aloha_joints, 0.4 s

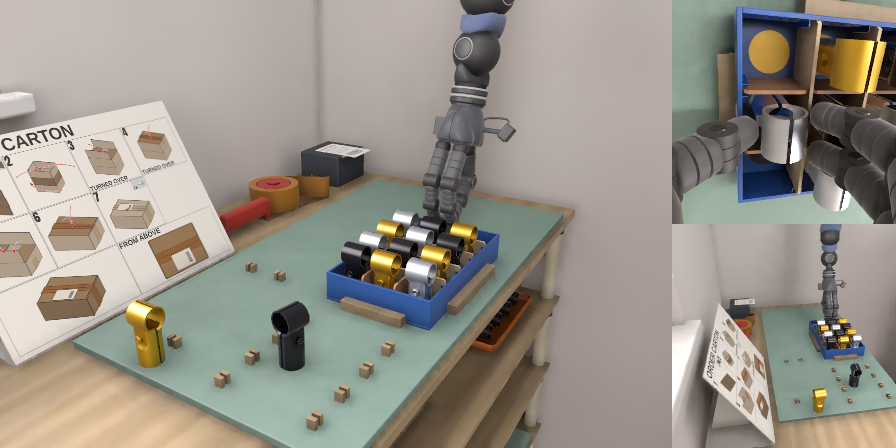R joints 13 122 -106 123 15 1 74, 77 -753 96, 25 2 -97, 96 13 25, 36, tips 0 -30 177, 15 28 178, -15 29 178. Torso joints 876. Base. Camera 949 -264 470, -70 -60 -38, -65 76 -1
[0.221, 2.136, -1.856, 2.151, 0.270, 0.022, 1.289, 0.24, 0.000, -0.030, 0.177, 0.015, 0.028, 0.178, -0.015, 0.029, 0.178, 0.876, 0.000, 0.000, 0.000]

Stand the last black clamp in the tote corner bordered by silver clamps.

[0.218, 2.146, -1.851, 2.156, 0.267, 0.029, 1.286, 0.24, 0.000, -0.030, 0.176, 0.015, 0.028, 0.178, -0.015, 0.029, 0.178, 0.877, 0.000, 0.000, 0.000]
